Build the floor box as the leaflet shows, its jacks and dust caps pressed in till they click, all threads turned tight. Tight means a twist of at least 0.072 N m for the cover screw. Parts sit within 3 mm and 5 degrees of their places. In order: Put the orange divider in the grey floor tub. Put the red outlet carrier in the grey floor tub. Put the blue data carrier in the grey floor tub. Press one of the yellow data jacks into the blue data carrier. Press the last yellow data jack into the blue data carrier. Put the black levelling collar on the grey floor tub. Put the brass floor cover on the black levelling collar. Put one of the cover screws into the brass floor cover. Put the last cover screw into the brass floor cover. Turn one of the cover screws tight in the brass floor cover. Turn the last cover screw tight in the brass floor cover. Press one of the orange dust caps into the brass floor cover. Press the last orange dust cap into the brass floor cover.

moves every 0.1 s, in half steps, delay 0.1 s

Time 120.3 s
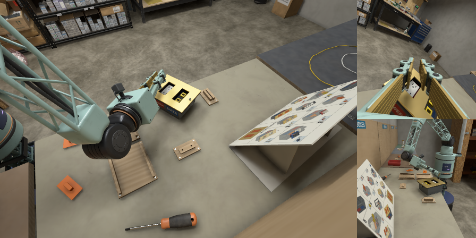C556 R481608374525523594586450489017e401488312

R521502489464460429500
R521500489466458430500
R521500489466456432500
R521500489468454433500
R522500488468452433500
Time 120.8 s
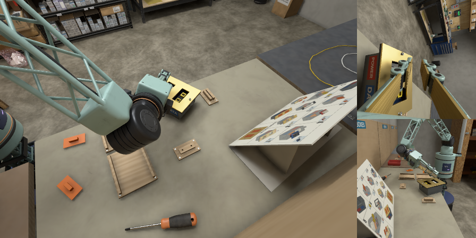C556 R486608371509542590533413537024e401486315

R521500489469448436500
R521500489469446439500
R523504489469444439500
R521502489471442440500
R520500491472438443500
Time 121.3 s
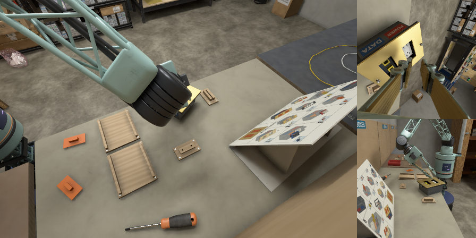C556 R492609367498564577458430557024e401484322

R521502489472436446500
R521502489473434448500
R522502488474432451500
R522500488472428454500
R522500490472426457500
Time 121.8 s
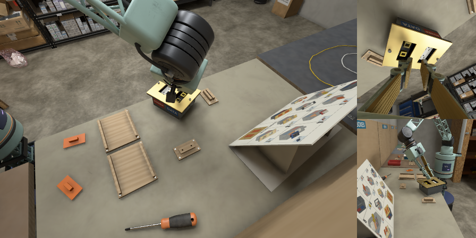C556 R498609364493582557406476523024e401482331

R522500490472426462500
R522502488473424464500
R521502489473422467500
R521502489473420472500
R522502488472420476500
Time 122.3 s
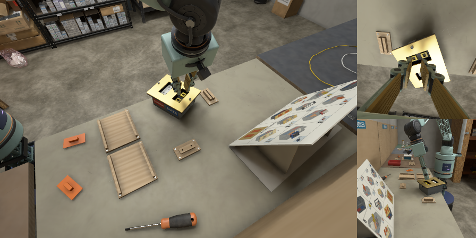C556 R504609361494595531411509455024e402480342

R522502488472418480500
R519504488473422483500
R519506493475430487500
R511510493482450491500
R507518497489472495500
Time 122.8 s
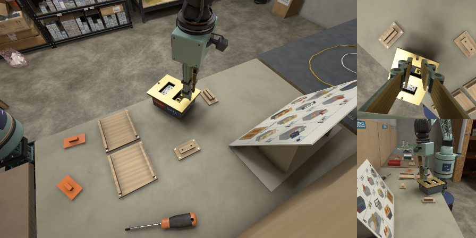C556 R510609357498600505466504406024e402480352

R501518498494488499500
hold
hold
hold
hold
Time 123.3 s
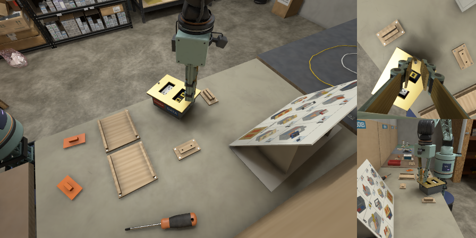C556 R511612357499600500479499402024e403481355

R500502500500502500490
R500506500
R501510503501500498500
R501510503
R499508502
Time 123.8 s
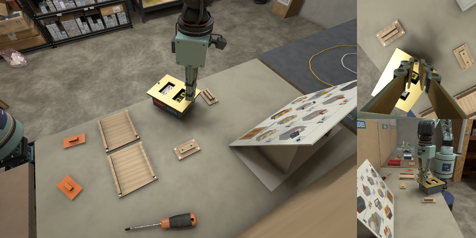C556 R511613357500600500479500402014e403481355

R500510500
R500510500
R500508500
R500508500
R502510501
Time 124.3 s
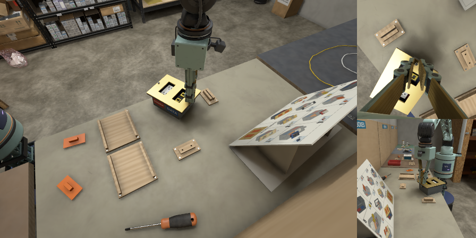C556 R510616357500600500479500402014e403482355

R502510501
R500508500
R500500500
hold
hold
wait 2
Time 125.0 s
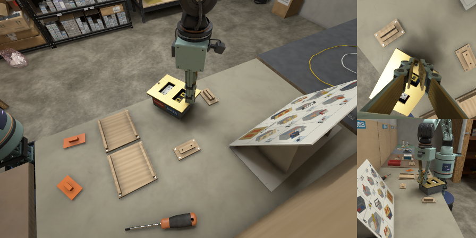C556 R511617357500600500479500402014e404483355

hold
R500500500500500500486
hold
hold
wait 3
R500500500500510500500
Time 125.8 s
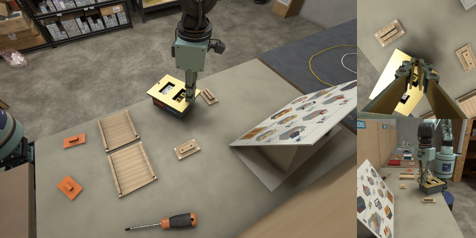C556 R511617357500600500479500402008e403483355

R500500500500540500500
R500500500500568500500
R500500500500580500500
R500500500500582500500
R500500500500582500500
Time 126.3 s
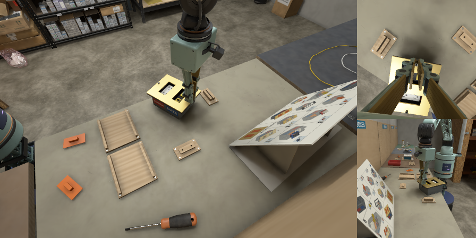C556 R511617357500600500440500420008e403483355

R500500500500582500500
R500500500500582500500
R500500500500582500500
R500500500500582500500
R500500500500582500500
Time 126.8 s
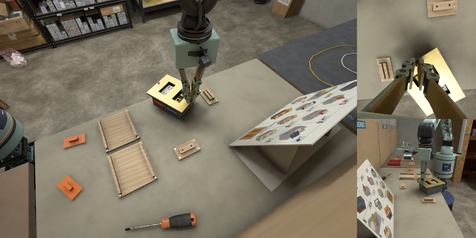C556 R511617357500600500401500485008e403482355

R500500500500582500500
R500500500500582500500
R500500500500582500500
R500500500500582500500
R500500500500582500500
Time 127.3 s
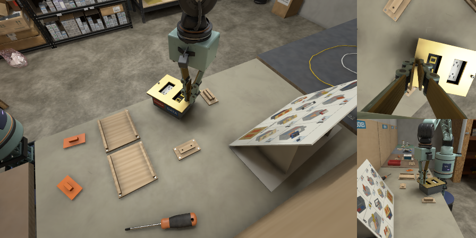C556 R511617357500600500418500558008e403482355

R502500501500582500500
R502500501500582500500
R500500500500582500500
R501500498500582500500
R501500498500582500500
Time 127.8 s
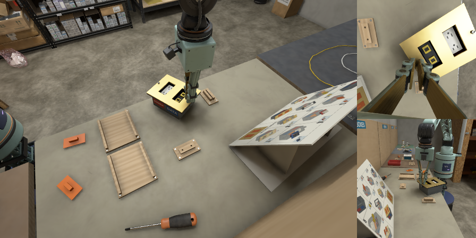C556 R510617357500600500482500598008e403482355

R501500498500582500500
R502500501498582499500
R502500501500582500500
R500500500501582498500
R501500498501582498500
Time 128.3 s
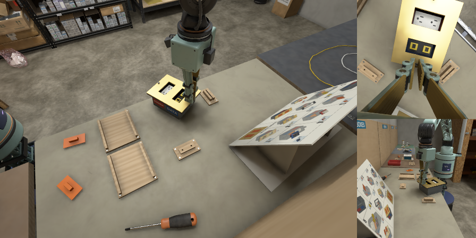C556 R511617357500600500556501583008e404483355

R501498498500582500500
R501498498500582500500
R501498498498582499500
R501498498500582500500
R500498500500584500500
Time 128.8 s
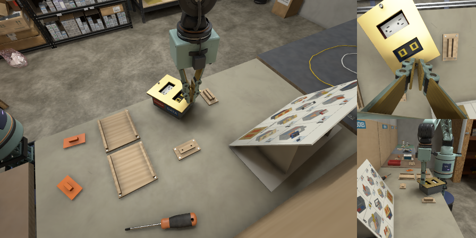C556 R511617357500600500598500521008e403482355

R501498498498584499500
R501498498498582499500
R501498498501582498500
R500498500500582500500
R501498498500582500500
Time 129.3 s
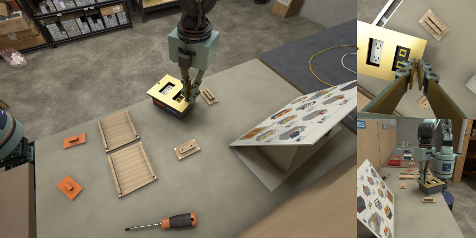C556 R511617357500600500584500446008e403482355

R501498498498582499500
R501498498500582500500
R500498500500566500500
R500494500498534499500
R500492500
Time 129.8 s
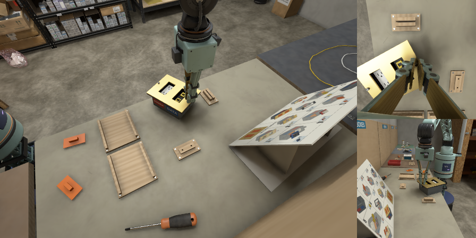C556 R511617357500600500527500404008e404483355

hold
hold
R501494498500500500500
R501498498500500500510
R500498500500500500506
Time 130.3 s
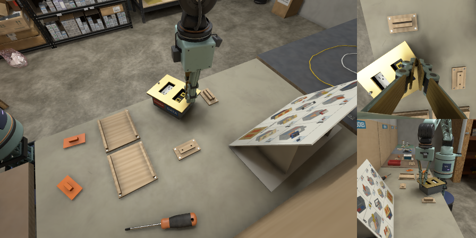C556 R511617357500600500523500403008e403482355

hold
R500500500
R500502500500494500500
R500502500500466500500
R500500500500434500500
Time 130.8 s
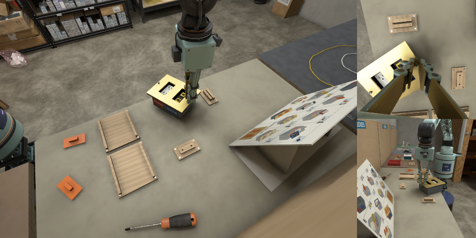C556 R511617357500600500525500403014e403482355

R500502500500420500500
R500500500500418500500
R498500499500418500500
R500500500500418500500
R500500500500416500500
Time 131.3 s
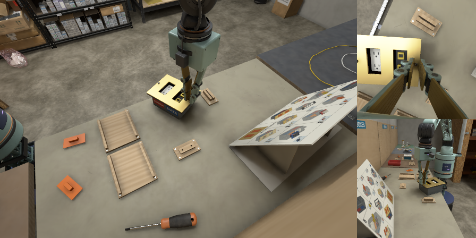C556 R511617357500600500581500442014e403482355

R500500500500416500500
R500500500500418500500
R500500500500418500500
R500500500500418500500
R500500500500418500500
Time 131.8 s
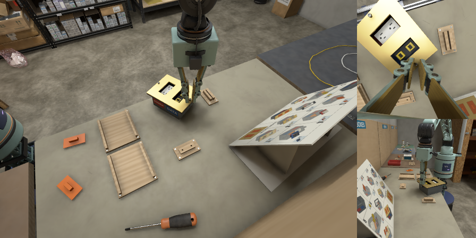C556 R511617357500600500599500515014e403482355

R500500500500418500500
R500500500500418500500
R500500500498416499500
R500500500498416499500
R500500500499418502500
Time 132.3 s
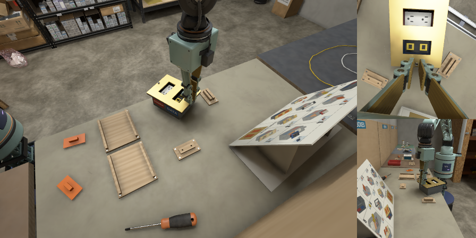C556 R511617357501600500560500580014e403482355

R500502500499418502500
R500502500500418500500
R498500499500418500500
R500500500500418500500
R500500500500418500500
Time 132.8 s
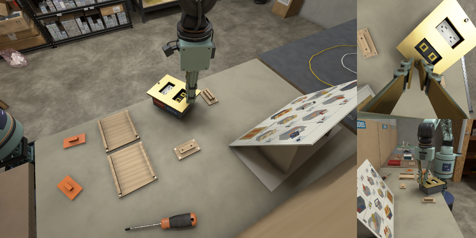C556 R511617357500600500486500599014e403482355

R500500500500418500500
R500500500500418500500
R500500500500418500500
R500500500498418499500
R500500500498416499500
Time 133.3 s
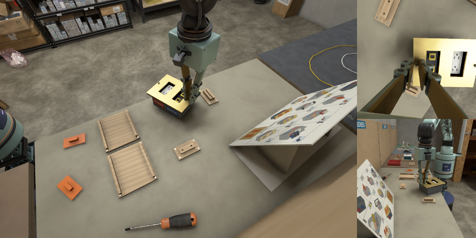C556 R511617357500600500421500561014e403482355

R500500500500418500500
R500500500500418500500
R500500500500418500500
R500500500500418500500
R500502500500418500500
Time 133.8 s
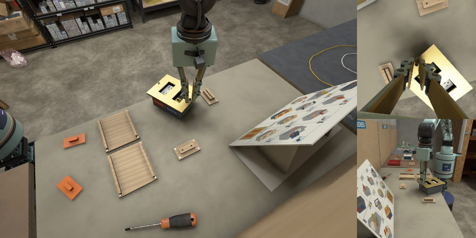C556 R511616357501600500401501488014e403482355

R500500500500418500500
R500500500500418500500
R500500500500418500500
R500500500498418499500
R500500500498418499500
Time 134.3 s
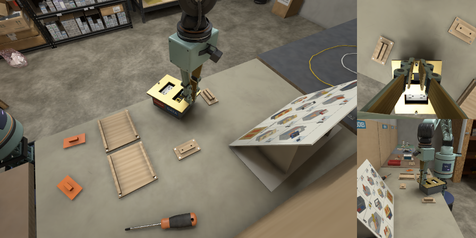C556 R511617357500600500437500422014e403482355

R500500500499428502500
R500500500499458502500
R500500500500486500500
R500500500
hold
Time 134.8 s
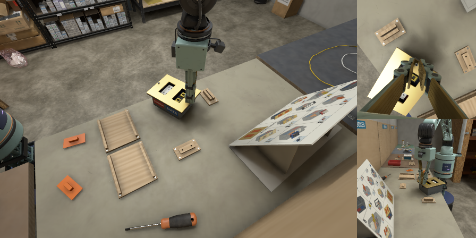C556 R511617357500600500482500402014e403482355

hold
hold
R500500500500500500486
hold
hold
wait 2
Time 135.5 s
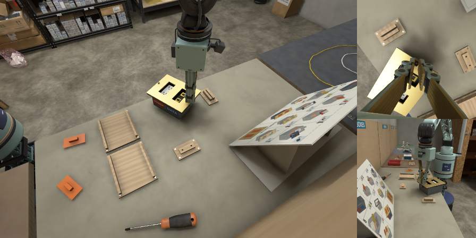C556 R511617357500600500482500402009e403482355

hold
R500500500500512500500
R500500500500542500500
R500500500500570500500
R500500500500580500500
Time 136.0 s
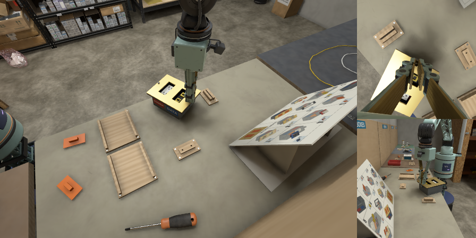C556 R511617357500600500468500405008e403482355

R500500500500582500500
R500500500501582498500
R500500500501582498500
R500500500500582500500
R500500500500582500500
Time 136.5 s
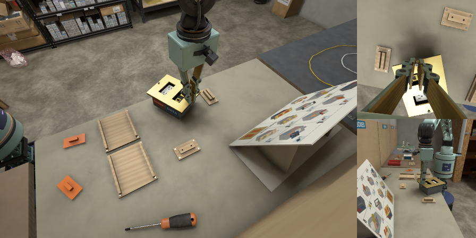C556 R511617357501600500411501454008e403482355

R500500500500582500500
R500500500500582500500
R500500500502584501500
R500500500501582498500
R502500501501582498500
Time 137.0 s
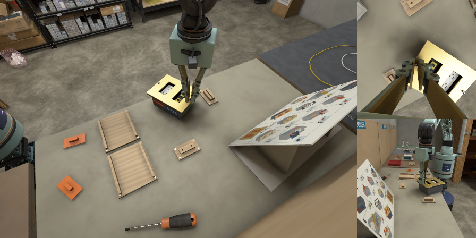C556 R511617357500600500404500529008e403482355

R502500501500582500500
R502500501500582500500
R502500501500582500500
R503500499501582498500
R503500499501582498500
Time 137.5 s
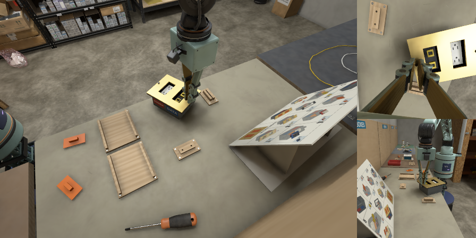C556 R510617357500600499452501588008e403482355

R503500499501582498500
R503500499500582500500
R503500499500584500500
R503500499501584498500
R501500498501582498500
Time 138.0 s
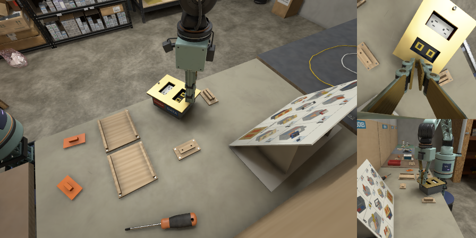C556 R510617357500600499527501596008e404483355

R501500498501582498500
R501500498500582500500
R501500498500582500500
R501500498500582500500
R501500498500582500500
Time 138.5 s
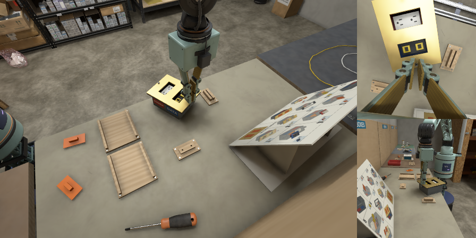C556 R510617357500600500587500550008e403482355

R501500498500582500500
R501500498500582500500
R501498498500582500500
R501500498500582500500
R501500498500582500500
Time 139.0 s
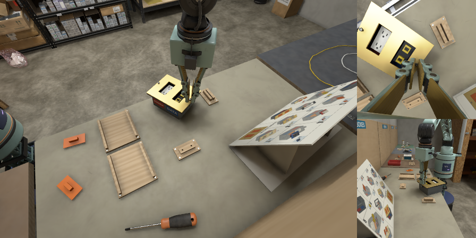C556 R511617357500600500597500475008e403482355

R501500498500584500500
R501498498500584500500
R501498498498582499500
R500500500500582500500
R500500500500566500500
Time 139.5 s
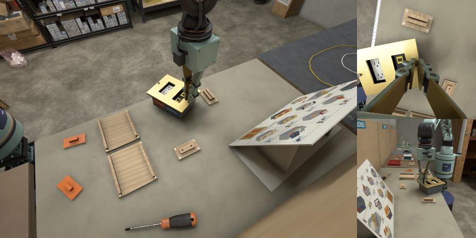C556 R511617357500600500552500414008e404483355

R501500498500534500500
R501500498498510499500
hold
R500500500
R500500500500498500510
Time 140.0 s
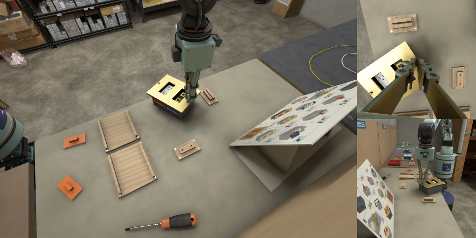C556 R511617357500600500523499403008e403482355

R500500500500498500506
hold
hold
R500500500500484500500
R500500500500452500500
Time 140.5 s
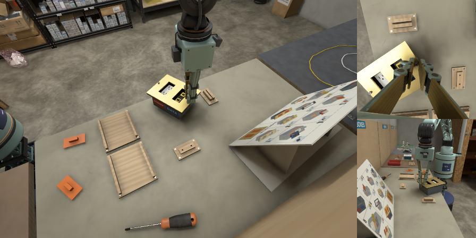C556 R511617357500600500523500403014e403482355

R500500500500426500500
R500500500500418500500
R500500500500416500500
R500500500500416500500
R500500500500416500500
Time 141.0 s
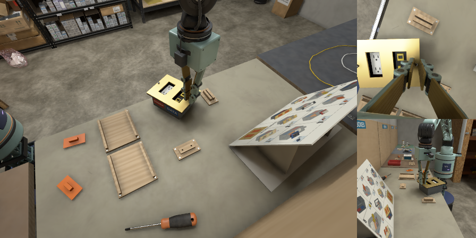C556 R511617357500600500576500435014e403482355

R500500500500418500500
R500500500500418500500
R500500500500418500500
R500500500500416500500
R500500500499416502500
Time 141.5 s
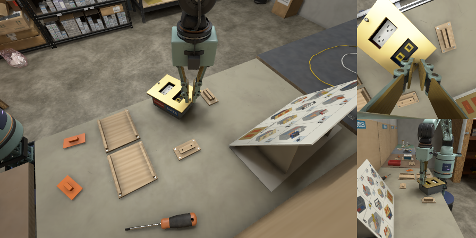C556 R511617357501600500600499507014e403482355

R500500500499418502500
R500502500500418500500
R500500500500416500500
R500500500500416500500
R500500500500418500500
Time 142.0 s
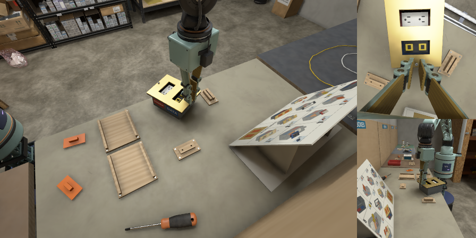C556 R511617357500600500565500576014e403482355

R500500500500418500500
R500500500500418500500
R500500500500418500500
R500500500500416500500
R500500500500416500500
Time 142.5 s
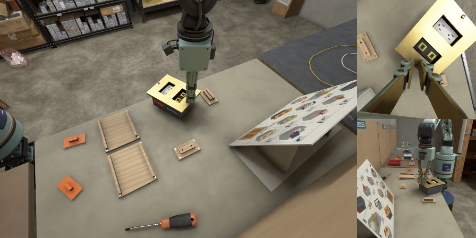C556 R511617357500600500493500600014e403482355

R500500500500418500500
R500500500500418500500
R500500500500418500500
R500500500498416499500
R500500500498416499500
